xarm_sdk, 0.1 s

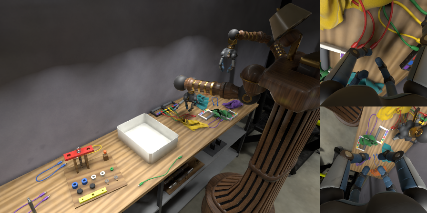R 536 -126 486, 0 0 -100, 98 -20 0, 44, tips 0 -32 178, 31 0 179, 0 31 178, -32 0 179. L 706 69 62, 0 1 -100, 24 97 1, 162, tips 0 147 155, 19 0 179, 0 -34 132, -20 0 179. Base. Camera -479 1331 1170, 66 -52 -54, -59 -81 5
right.set_servo_cartesian([536.2, -125.8, 486.4, 179.8, 0.1, 78.2])
right.set_gripper_position(189)
right.move_thumb(0.0, -31.7, 178.5)
right.move_index(31.5, -0.1, 178.6)
right.move_middle(0.2, 31.4, 178.5)
right.move_ring(-31.7, -0.1, 178.7)
left.set_servo_cartesian([705.6, 68.8, 61.7, 179.6, 0.1, 166.0])
left.set_gripper_position(705)
left.move_thumb(0.0, 147.4, 155.3)
left.move_index(19.3, 0.4, 179.1)
left.move_middle(0.0, -34.3, 132.0)
left.move_ring(-20.1, 0.5, 179.2)
base.move(0.0, 0.0, 0.0)

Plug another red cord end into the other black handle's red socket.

right.set_servo_cartesian([536.3, -125.4, 486.4, 179.8, 0.2, 78.2])
right.set_gripper_position(190)
right.move_thumb(0.0, -31.8, 178.5)
right.move_index(31.3, -0.1, 178.8)
right.move_middle(0.2, 31.5, 178.5)
right.move_ring(-31.8, 0.0, 178.7)
left.set_servo_cartesian([702.8, 78.5, 43.8, 180.1, 0.3, 165.0])
left.move_thumb(0.0, 148.3, 154.7)
left.move_index(19.4, 0.4, 179.1)
left.move_middle(0.0, -34.6, 132.5)
left.move_ring(-20.2, 0.4, 179.2)
